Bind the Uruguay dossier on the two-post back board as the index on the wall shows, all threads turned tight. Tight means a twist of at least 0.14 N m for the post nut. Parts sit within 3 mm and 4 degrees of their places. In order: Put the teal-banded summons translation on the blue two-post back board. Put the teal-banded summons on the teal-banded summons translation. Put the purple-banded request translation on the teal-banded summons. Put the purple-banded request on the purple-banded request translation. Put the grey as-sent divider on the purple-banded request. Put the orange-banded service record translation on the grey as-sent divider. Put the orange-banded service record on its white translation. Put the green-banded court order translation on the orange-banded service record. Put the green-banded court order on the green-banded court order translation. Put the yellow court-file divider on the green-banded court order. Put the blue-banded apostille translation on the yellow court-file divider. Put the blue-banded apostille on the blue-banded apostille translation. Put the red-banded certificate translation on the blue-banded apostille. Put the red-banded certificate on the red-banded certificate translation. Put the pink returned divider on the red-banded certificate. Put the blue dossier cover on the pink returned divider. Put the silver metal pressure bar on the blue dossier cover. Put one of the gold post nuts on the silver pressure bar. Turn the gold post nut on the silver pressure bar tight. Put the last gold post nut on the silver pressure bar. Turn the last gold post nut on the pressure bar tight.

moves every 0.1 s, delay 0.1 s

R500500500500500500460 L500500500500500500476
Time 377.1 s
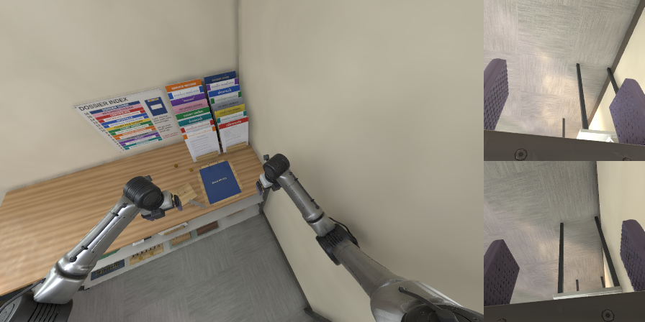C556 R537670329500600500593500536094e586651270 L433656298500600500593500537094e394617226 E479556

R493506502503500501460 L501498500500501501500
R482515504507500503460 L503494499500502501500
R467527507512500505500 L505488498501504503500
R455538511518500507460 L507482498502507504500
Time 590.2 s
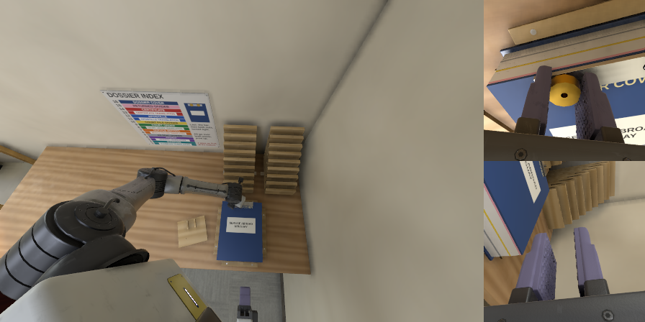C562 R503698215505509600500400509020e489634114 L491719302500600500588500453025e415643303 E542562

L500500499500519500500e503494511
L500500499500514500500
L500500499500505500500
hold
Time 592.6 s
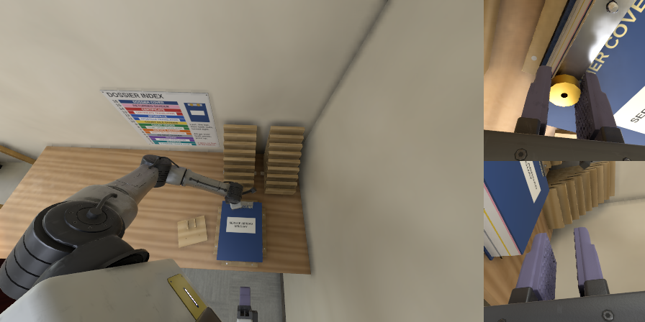C562 R503698215505509600500400509020e489634114 L492719302500600500520500402025e419636313 E542562

hold
hold
L500500500500510500500
L500500500500519500500
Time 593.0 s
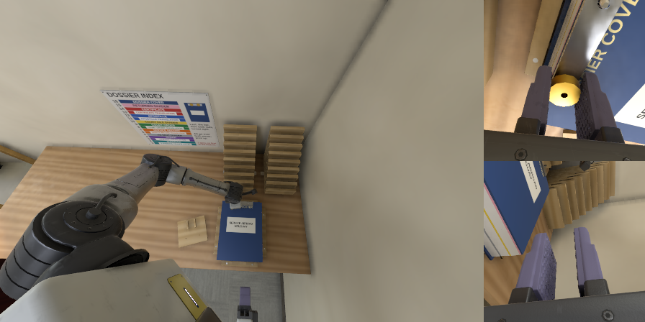C562 R503698215505509600500400509020e489634114 L492719302500600500512500401025e419636313 E542562

L500500500500515500500
hold
hold
L500500500500511500500
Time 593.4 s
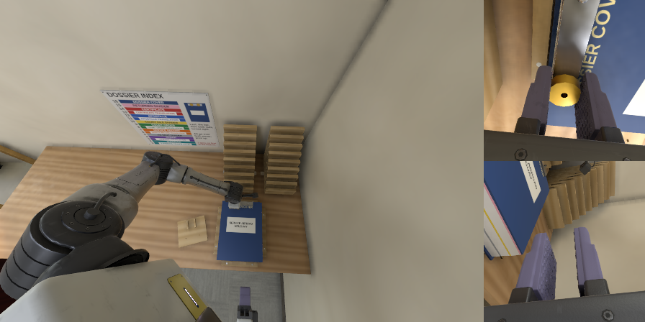C562 R503698215505509600500400509020e489634114 L492719302500600500493500400025e420635315 E542562

L500500500500519500500e505493507
L500500500500514500500
hold
L500500500500501500500
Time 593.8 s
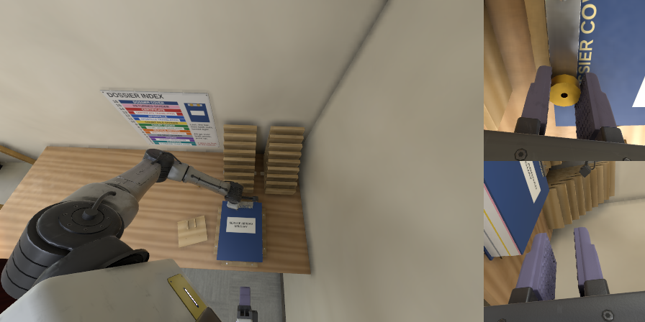C562 R503698215505509600500400509020e489634114 L492719302500600500475500403025e421633316 E542562

hold
L500500500500502500500
L500500500500511500500
L500500500500518500500
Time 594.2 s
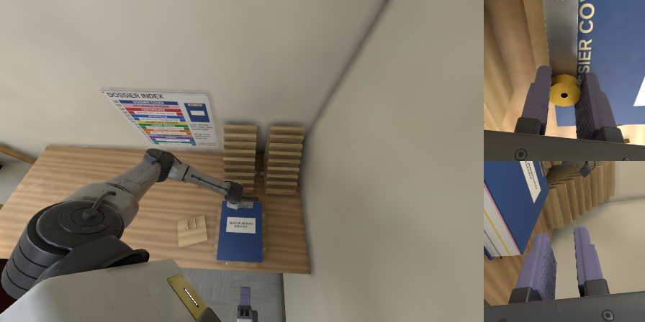C562 R503698215505509600500400509020e489634114 L492719302500600500473500404025e422633317 E542562

L500500500500514500500
hold
hold
L500500500500510500500
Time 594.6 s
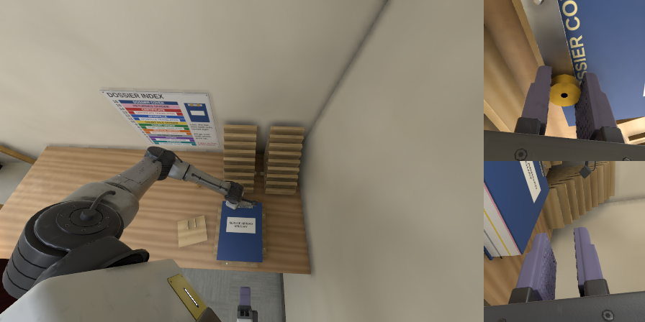C562 R503698215505509600500400509020e489634114 L492719302500600500456500410025e423632318 E542562

L500500500500519500500
L500500500500515500500
hold
hold
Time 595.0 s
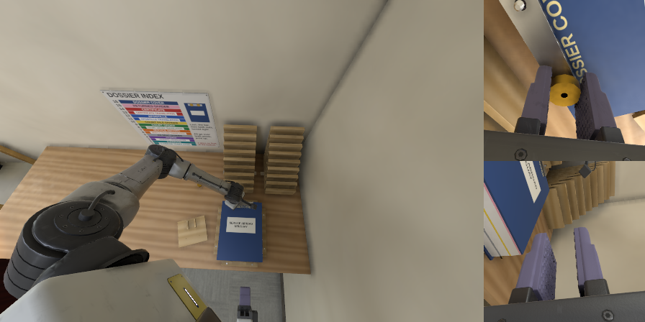C562 R503698215505509600500400509020e489634114 L492719302500600500440500420025e424631319 E542562

L500500500500511500500
L500500500500520500500
L500500500500514500500
L500500500500505500500
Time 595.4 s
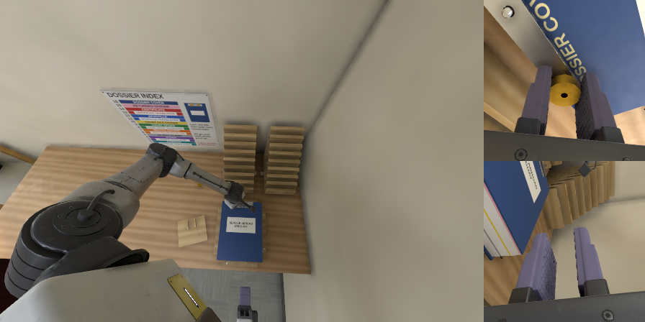C562 R503698215505509600500400509020e489634114 L492719302500600500431500427025e424630320 E542562

hold
hold
L500500500500510500500
L500500500500519500500
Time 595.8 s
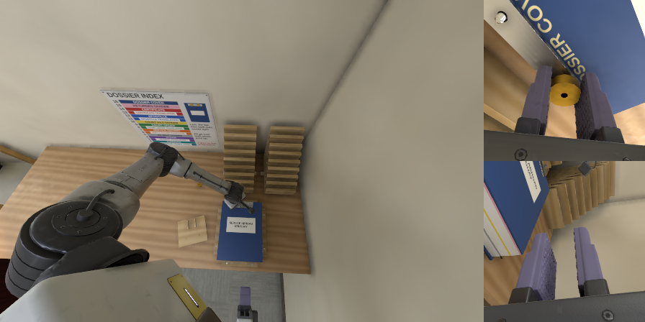C562 R503698215505509600500400509020e489634114 L492719302500600500425500434025e425629320 E542562

L500500500500515500500
hold
hold
L500500500500510500500
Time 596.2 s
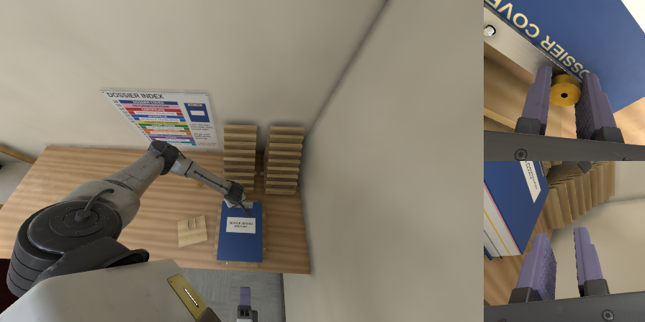C562 R503698215505509600500400509020e489634114 L491719302500600500414500449025e426628322 E542562

L500500500500519500500
L500500500500515500500
hold
hold
